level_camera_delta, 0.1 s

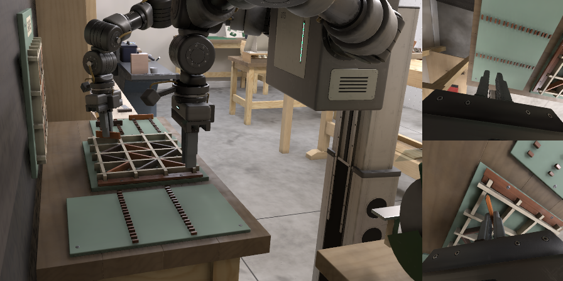R -295 387 1268, 8 100 -4, 44 0 90, 6. L -33 301 825, 0 100 0, -33 0 95, 15. Camera 437, 1 30 95, 100 -4 0

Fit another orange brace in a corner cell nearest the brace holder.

R500503500500500500494 L500500500
